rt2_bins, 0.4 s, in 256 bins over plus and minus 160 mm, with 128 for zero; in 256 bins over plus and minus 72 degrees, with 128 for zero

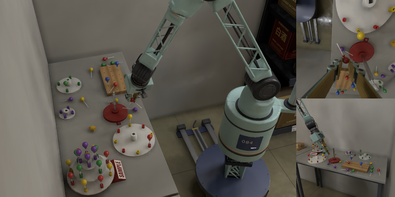R 52 -655 127, -39 -24 -89, 42 -90 6, 23. Base. Camera 1372 -430 1397, -72 -7 -69, -11 99 0

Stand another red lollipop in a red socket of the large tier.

0 176 131 146 104 139 126 255 128 128 128
